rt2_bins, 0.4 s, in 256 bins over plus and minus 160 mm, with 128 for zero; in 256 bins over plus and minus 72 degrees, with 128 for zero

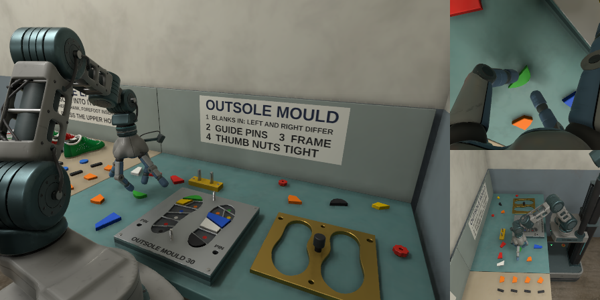R 448 286 52, -1 -12 -99, -100 9 0, 35, tips 0 -27 158, 124 0 138, 0 27 158, -124 0 138. Base. Camera -133 -315 450, 84 42 -34, 44 -90 0

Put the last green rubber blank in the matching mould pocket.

0 128 130 116 128 128 131 200 128 128 128 128 128 128 128 128 128 128 128 128 128 128 128
